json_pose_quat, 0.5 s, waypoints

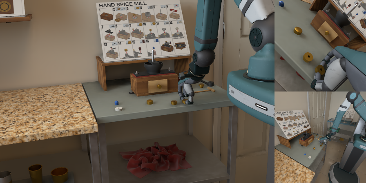R 112 -455 839, 0 0 -100, 8 -100 0, 11, tips 18 28 106, 18 64 108, 6 44 66. Base. Camera 605 750 1273, -23 -93 -28, -97 25 -5
{"arm": {"position": [0.112, -0.455, 0.839], "rotation": [0.002, -0.999, -0.042, 0.001], "gripper": 0.011, "thumb": [0.018, 0.028, 0.106], "index": [0.018, 0.064, 0.108], "middle": [0.006, 0.044, 0.066]}, "base": [0.000, 0.000, 0.000]}

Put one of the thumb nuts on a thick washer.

{"arm": {"position": [0.110, -0.496, 0.874], "rotation": [0.002, -0.999, -0.037, 0.001], "gripper": 0.008, "thumb": [0.018, 0.029, 0.106], "index": [0.018, 0.061, 0.106]}}
